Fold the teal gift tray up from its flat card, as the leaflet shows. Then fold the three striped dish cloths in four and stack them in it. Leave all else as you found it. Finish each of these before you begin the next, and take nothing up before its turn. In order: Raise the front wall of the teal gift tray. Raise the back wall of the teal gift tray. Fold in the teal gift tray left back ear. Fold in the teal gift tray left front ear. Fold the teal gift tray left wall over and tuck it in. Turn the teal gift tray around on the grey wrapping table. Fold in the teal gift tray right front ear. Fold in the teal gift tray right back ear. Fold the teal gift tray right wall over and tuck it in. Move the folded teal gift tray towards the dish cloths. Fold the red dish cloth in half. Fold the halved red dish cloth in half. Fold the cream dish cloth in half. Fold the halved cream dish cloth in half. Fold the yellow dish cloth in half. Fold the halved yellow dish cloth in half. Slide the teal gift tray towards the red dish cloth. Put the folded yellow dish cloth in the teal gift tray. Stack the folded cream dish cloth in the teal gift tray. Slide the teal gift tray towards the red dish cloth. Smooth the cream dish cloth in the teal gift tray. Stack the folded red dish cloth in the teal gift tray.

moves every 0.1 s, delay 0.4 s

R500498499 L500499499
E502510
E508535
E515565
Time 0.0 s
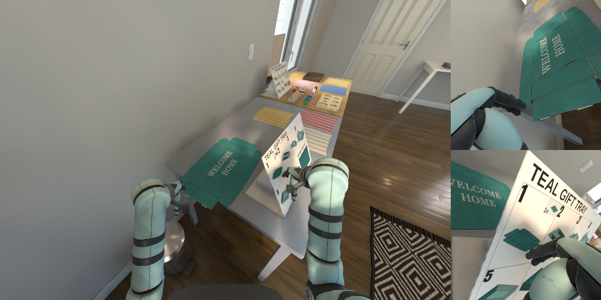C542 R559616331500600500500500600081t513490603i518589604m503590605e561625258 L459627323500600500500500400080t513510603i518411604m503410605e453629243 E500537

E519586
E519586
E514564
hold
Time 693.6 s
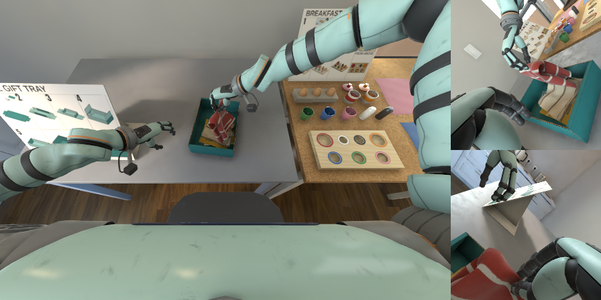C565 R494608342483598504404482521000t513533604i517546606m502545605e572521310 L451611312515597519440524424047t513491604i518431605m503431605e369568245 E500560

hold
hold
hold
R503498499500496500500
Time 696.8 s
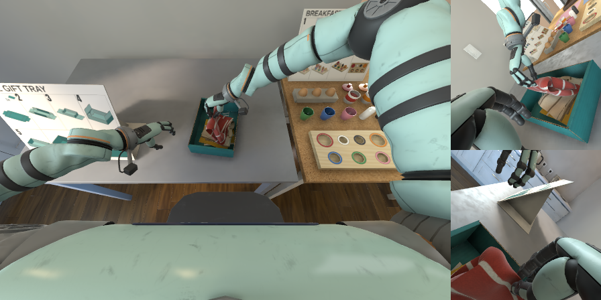C565 R488621345489599501401489512000t513533604i517546606m502545605e559530313 L451611312515597519440524424047t513491604i518431605m503431605e369568245 E500560

R495507500500504497500
R496507500499503496500
R497507500499503495500
R497508500499503495500
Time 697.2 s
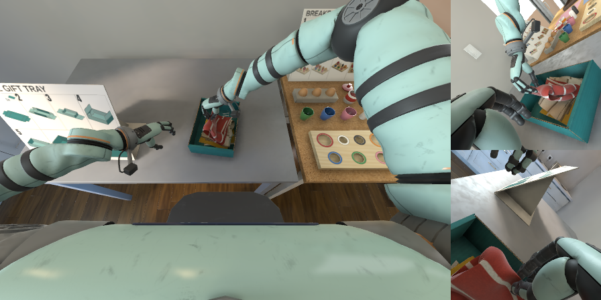C565 R485625346494600501402494518000t513533604i517546605m502545605e553530313 L451611312515597519440524424047t513491604i518431605m503431605e369568245 E500560

R497507500500502496500
R498503499
hold
hold
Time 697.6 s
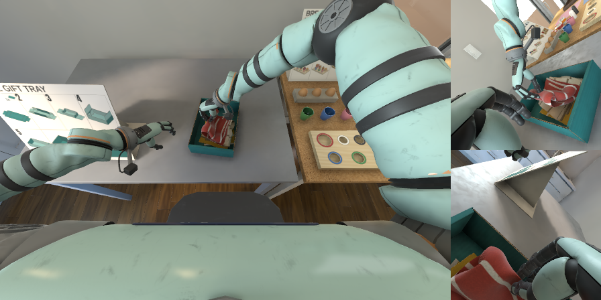C565 R483629346501600499403502524000t513533604i517546605m502545605e544531312 L451611312515597519440524424047t513491604i518431605m503431605e369568245 E500560

hold
hold
hold
Rt503526487i499482491m502492496
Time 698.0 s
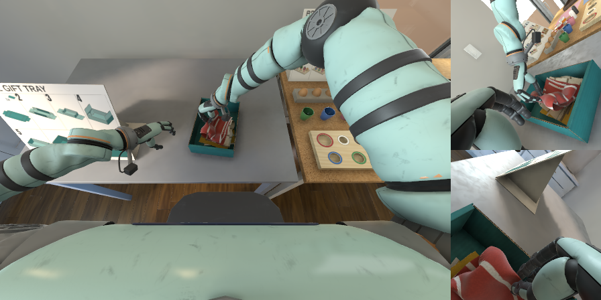C565 R483631346503600499403503524000t513533604i517546605m502545605e542532312 L451611312515597519440524424047t513491604i518431605m503431605e369568245 E500560

R500498500t501508496i500498497m501505499
Rt499484501i500516500m501515500
R500499499500500501500t499476501i500523500m501518500
R499499499t499473501i500523500m501519500
Rt500485500i500512500
R500498499i500503500m500506500
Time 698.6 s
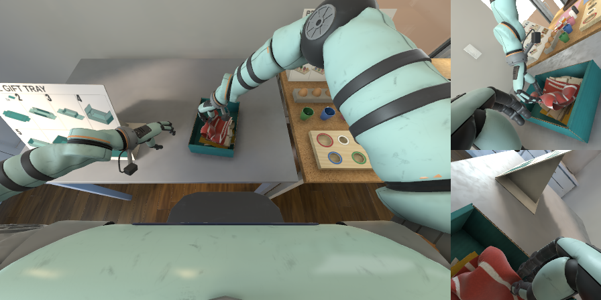C565 R482631346503600499403503524005t513532603i518550605m503551605e542532312 L451611312515597519440524424047t513491604i518431605m503431605e369568245 E500560

R499498499500500501500
Rt500501500
R500498500t500501500
R500498500500501501500
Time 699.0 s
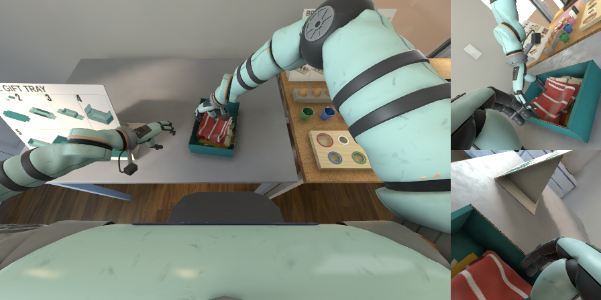C565 R482631346502600499403502524049t513509604i518570605m504569605e542532312 L451611312515597519440524424047t513491604i518431605m503431605e369568245 E500560

R500498499
R500492499501500502500
R500485499501500502500
R500482499501501502500
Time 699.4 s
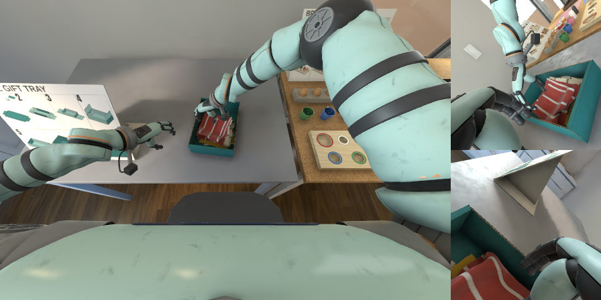C565 R481630347501600499403502525048t513509604i518570605m503570605e542533312 L451611312515597519440524424047t513491604i518431605m503431605e369568245 E500560

R500481499501501503500
R500482499
R500483499500500502500
R500489499
